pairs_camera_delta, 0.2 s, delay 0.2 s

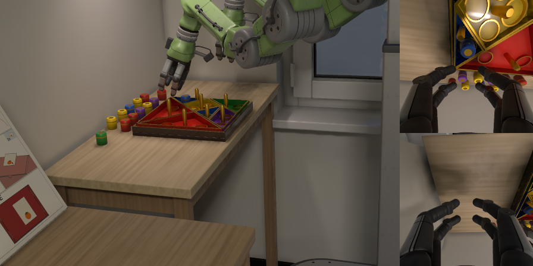R 86 -239 2051, -10 91 40, -35 34 -87, 24, tips 18 -20 146, 18 20 146, -18 20 146, -18 -20 146. L -84 -135 1918, -30 86 41, -25 34 -91, 40, tips 19 29 147, 18 -28 146, -18 -27 146, -18 27 147. Base. Camera 1340, -6 -94 -34

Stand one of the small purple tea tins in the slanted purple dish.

R: position x=+0 y=+0 z=+1 grip=+1 thumb thumb_x=+0 thumb_y=+0 thumb_z=+0 index index_x=+0 index_y=+0 index_z=+0 middle middle_x=+0 middle_y=+0 middle_z=+0 ring ring_x=+0 ring_y=+0 ring_z=+0 | L: position x=-59 y=-1 z=+23 rotation rx=+0.1 ry=-15.2 rz=-0.1 grip=-2 thumb thumb_x=+0 thumb_y=-2 thumb_z=+0 index index_x=+0 index_y=+0 index_z=+0 middle middle_x=+0 middle_y=+1 middle_z=+0 ring ring_x=+0 ring_y=+0 ring_z=+0 | base forward=+0 left=+0 turn_left=+0.0
